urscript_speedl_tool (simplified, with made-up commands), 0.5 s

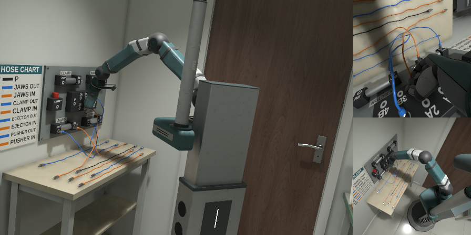R -427 362 1895, -28 60 75, -24 71 -66, 0, tips 18 36 106, 19 56 108, 7 45 63. Base. Camera 602, 3 18 98, 99 -15 0

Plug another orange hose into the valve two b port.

speedl(in_tool([0.000, 0.000, 0.000, 0.00, 0.00, 0.00]), a=5)
rq_move(245)
set_thumb([-0.003, -0.028, 0.013])
set_index([-0.003, 0.029, 0.014])
set_middle([0.000, 0.000, 0.000])
set_base([-0.001, 0.000, -0.002])
